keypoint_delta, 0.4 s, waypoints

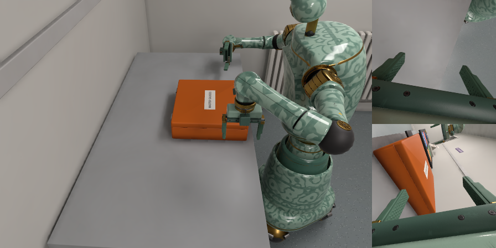R 197 713 1446, -22 1 -97, -6 -100 1, 108. L 178 680 782, 0 100 0, 100 0 -7, 109. Base. Camera 861, -2 62 78, 100 2 0

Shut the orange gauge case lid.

done
